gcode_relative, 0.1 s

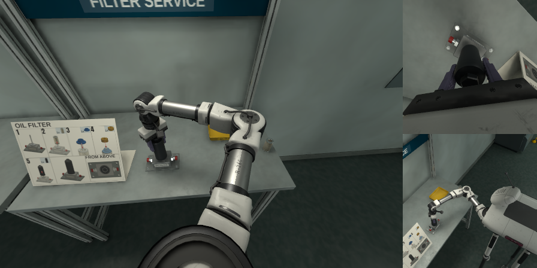R 731 153 141, 0 0 -100, -70 71 0, 57. Base. Head -5 44. Camera 251 -7 665, 71 -6 -70, -9 -100 0

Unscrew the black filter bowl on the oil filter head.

G91 G1 X0.0 Y0.0 Z0.0 A0.0 B0.0 C0.0 S67.7
